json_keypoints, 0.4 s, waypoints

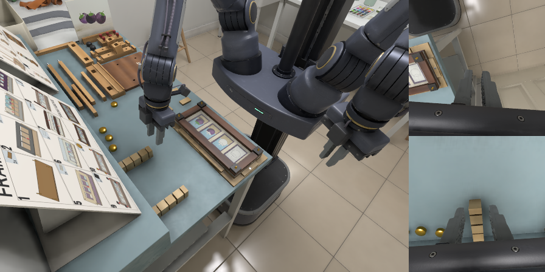R 523 -68 80, 16 0 -99, 0 100 0, 35. L 305 329 215, 1 0 -100, 35 94 0, 13. Base. Camera 742 344 634, -47 -44 -77, -74 67 7
{"right": {"points": [502.8, -67.9, 198.6, 522.5, -94.9, 80.2, 522.5, -40.1, 80.3]}, "left": {"points": [303.7, 329.4, 335.2, 310.6, 344.5, 215.2, 299.2, 314.0, 215.1]}, "base": [0.0, 0.0, 0.000]}

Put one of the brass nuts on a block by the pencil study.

{"right": {"points": [588.1, -156.0, 187.5, 616.1, -184.2, 71.0, 616.5, -129.4, 70.7]}, "left": {"points": [303.8, 329.0, 335.2, 310.6, 344.2, 215.3, 299.2, 313.7, 215.2]}, "base": [0.2, 0.0, 0.000]}
